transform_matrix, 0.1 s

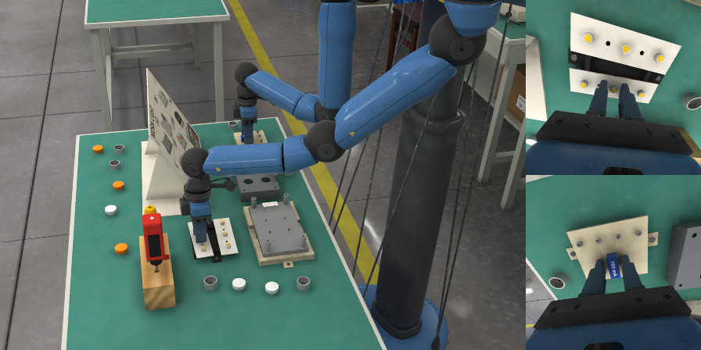R 186 -489 34, 0 0 -100, 32 95 0, 31. L 538 -113 31, 1 0 -100, 26 97 0, 24. Base. Camera 1062 1086 1089, -42 -71 -56, -86 51 1
right matrix: -0.947 0.320 -0.005 0.186 0.320 0.947 0.003 -0.489 0.005 0.002 -1.000 0.034; gripper: 0.031
left matrix: -0.965 0.261 0.007 0.538 0.261 0.965 -0.002 -0.113 -0.008 0.000 -1.000 0.031; gripper: 0.024
base: 0.000 0.000 0.000

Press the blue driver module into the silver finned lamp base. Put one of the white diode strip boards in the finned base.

right matrix: -0.947 0.320 -0.009 0.186 0.320 0.947 -0.004 -0.490 0.007 -0.007 -1.000 0.034; gripper: 0.000
left matrix: -0.965 0.261 0.007 0.538 0.261 0.965 -0.002 -0.112 -0.008 0.000 -1.000 0.032; gripper: 0.008
